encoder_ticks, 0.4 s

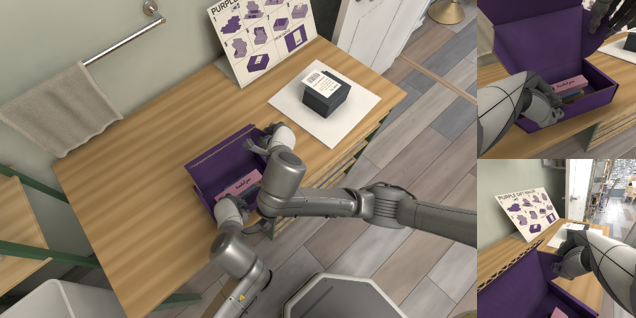R joints 36 5 -37 102 -27 -114 119, 662 -101 966, 59 14 -80, 23 -97 1, 0, tips 19 53 131, 24 66 133, 6 71 134, -11 76 131. L joints 38 44 -64 122 19 -65 89, 568 51 860, -2 -39 -92, -100 6 0, 0, tips 17 -40 133, 25 -54 134, 8 -54 135, -10 -54 131. Torso joints 734. Base. Camera 365 145 1627, 40 -21 -89, -62 -78 -9
2453,2105,1623,3207,1746,750,3401,0,19,53,131,24,66,133,6,71,134,-11,76,131,2483,2544,1318,3434,2261,1313,3066,0,17,-40,133,25,-54,134,8,-54,135,-10,-54,131,734,0,0,2048

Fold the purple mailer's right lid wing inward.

2456,2099,1622,3200,1744,749,3405,0,21,80,117,22,50,127,6,64,132,-11,72,131,2482,2543,1319,3435,2260,1309,3069,0,16,-74,116,23,-46,130,5,-40,127,-11,-47,127,734,0,0,2048
